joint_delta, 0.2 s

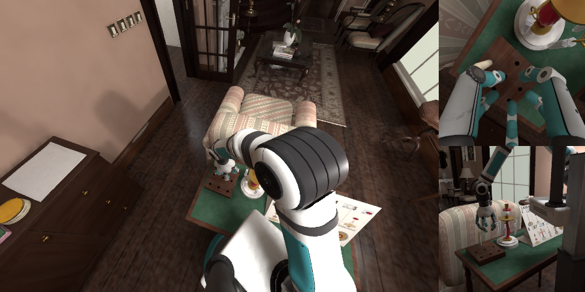R joints -70 35 111 -19 37 -103, 273 440 943, 18 -10 -98, -98 -15 -16, 48, tips 0 -32 147, 31 -10 147, 19 26 147, -19 26 147, -30 -10 147. Torso joints 771. Base. Camera -8 239 1705, 41 38 -83, 69 -73 0

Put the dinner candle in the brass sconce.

R558545419620504335500t500500500i500500500m500500500r500500500l500500500 B500500500
